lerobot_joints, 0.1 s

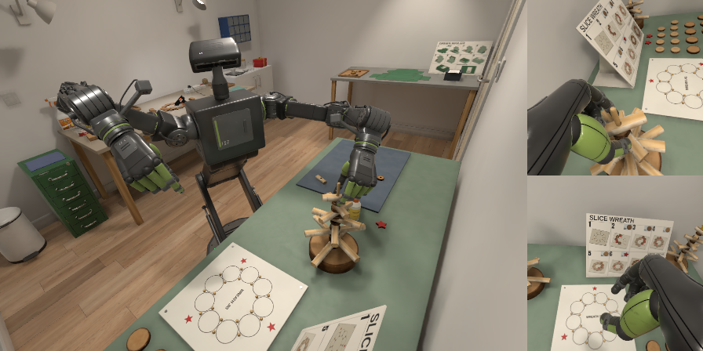R joints -19 130 29 87 139 -52 21, 521 -299 378, 1 43 -90, 100 -1 1, 18, tips 15 23 124, 15 70 125, 6 43 75, -10 40 66, -21 39 60. L joints 89 26 -67 58 100 -70 3, 625 80 234, -21 -36 -91, -83 56 -3, 21, tips 16 -22 125, 16 -72 126, 7 -44 70, -10 -40 62, -21 -39 56. Torso joints 317. Base. Camera 1014 -321 671, -76 36 -55, 48 87 -9
{"right_j1.pos": -19.5, "right_j2.pos": 130.0, "right_j3.pos": 29.0, "right_j4.pos": 86.5, "right_j5.pos": 139.1, "right_j6.pos": -52.4, "right_j7.pos": 20.5, "right_grip.pos": 19, "right_thumb_x.pos": 14.9, "right_thumb_y.pos": 23.5, "right_thumb_z.pos": 124.1, "right_index_x.pos": 15.3, "right_index_y.pos": 69.9, "right_index_z.pos": 125.3, "right_middle_x.pos": 6.2, "right_middle_y.pos": 43.5, "right_middle_z.pos": 74.7, "right_ring_x.pos": -9.7, "right_ring_y.pos": 40.1, "right_ring_z.pos": 66.0, "right_little_x.pos": -21.2, "right_little_y.pos": 39.3, "right_little_z.pos": 59.6, "left_j1.pos": 88.6, "left_j2.pos": 26.1, "left_j3.pos": -66.7, "left_j4.pos": 58.4, "left_j5.pos": 100.2, "left_j6.pos": -70.1, "left_j7.pos": 3.5, "left_grip.pos": 21, "left_thumb_x.pos": 16.1, "left_thumb_y.pos": -22.5, "left_thumb_z.pos": 124.8, "left_index_x.pos": 15.5, "left_index_y.pos": -71.7, "left_index_z.pos": 125.6, "left_middle_x.pos": 6.8, "left_middle_y.pos": -44.2, "left_middle_z.pos": 69.6, "left_ring_x.pos": -9.6, "left_ring_y.pos": -40.5, "left_ring_z.pos": 62.2, "left_little_x.pos": -21.2, "left_little_y.pos": -39.2, "left_little_z.pos": 56.0, "t1.pos": 316.9, "forward.pos": 0.0, "left.pos": 0.0, "turn_left.pos": 0.0}

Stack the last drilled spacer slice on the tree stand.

{"right_j1.pos": -19.4, "right_j2.pos": 129.9, "right_j3.pos": 29.0, "right_j4.pos": 86.5, "right_j5.pos": 139.1, "right_j6.pos": -52.4, "right_j7.pos": 20.5, "right_grip.pos": 19, "right_thumb_x.pos": 14.8, "right_thumb_y.pos": 23.7, "right_thumb_z.pos": 124.4, "right_index_x.pos": 15.1, "right_index_y.pos": 70.1, "right_index_z.pos": 125.3, "right_middle_x.pos": 6.1, "right_middle_y.pos": 43.4, "right_middle_z.pos": 74.8, "right_ring_x.pos": -9.7, "right_ring_y.pos": 40.1, "right_ring_z.pos": 66.1, "right_little_x.pos": -21.0, "right_little_y.pos": 39.3, "right_little_z.pos": 59.7, "left_j1.pos": 88.6, "left_j2.pos": 26.2, "left_j3.pos": -66.6, "left_j4.pos": 58.4, "left_j5.pos": 100.2, "left_j6.pos": -70.1, "left_j7.pos": 3.5, "left_grip.pos": 20, "left_thumb_x.pos": 15.5, "left_thumb_y.pos": -22.7, "left_thumb_z.pos": 124.8, "left_index_x.pos": 15.5, "left_index_y.pos": -71.0, "left_index_z.pos": 125.6, "left_middle_x.pos": 5.8, "left_middle_y.pos": -43.2, "left_middle_z.pos": 73.6, "left_ring_x.pos": -9.6, "left_ring_y.pos": -39.8, "left_ring_z.pos": 64.5, "left_little_x.pos": -20.7, "left_little_y.pos": -38.9, "left_little_z.pos": 58.6, "t1.pos": 316.9, "forward.pos": 0.1, "left.pos": -0.2, "turn_left.pos": 0.0}
